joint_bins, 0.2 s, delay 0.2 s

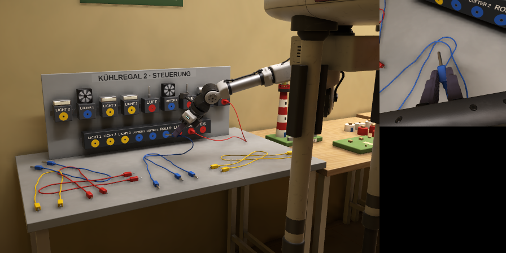R joints 45 100 -104 111 72 -37 36, 802 168 119, 47 44 -76, 68 -74 -1, 14. Torso joints 673. Base. Camera -535 809 508, 86 -45 -24, -46 -89 0

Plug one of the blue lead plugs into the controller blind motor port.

118 122 127 118 106 102 172 0 129 128 128 128
